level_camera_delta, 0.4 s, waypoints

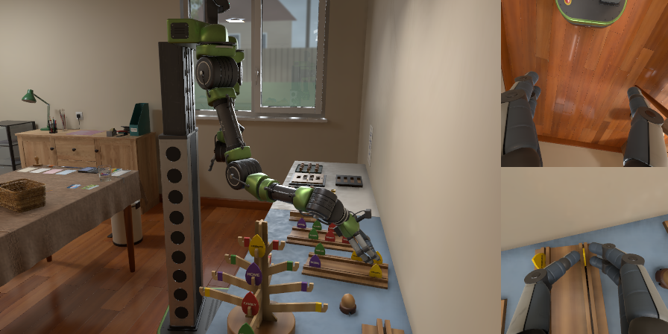R 369 536 1044, 61 74 -28, -38 -4 -92, 13, tips 0 -15 145, 12 15 146, -12 15 146. L -154 517 2047, 0 100 0, -100 0 5, 126, tips 0 75 145, 12 -74 147, -12 -74 147. Base. Camera 1404, 0 24 97, 100 0 0

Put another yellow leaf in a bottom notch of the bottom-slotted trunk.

R501539500500500500492t500505500i500494500m500494500 L500500500 B500500500
